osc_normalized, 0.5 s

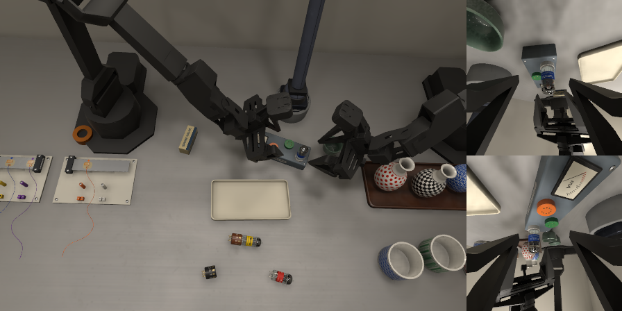R 150 -51 78, -4 72 -69, -100 -5 1, 66. L 175 37 81, -26 -61 -75, 88 -46 7, 66. Camera 513 -191 734, -44 4 -90, -1 100 5

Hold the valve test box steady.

[-0.025, 0.048, -0.031, -0.009, -0.001, 0.025, -0.37, 0.001, -0.018, -0.004, -0.014, 0.040, 0.004, -0.26]
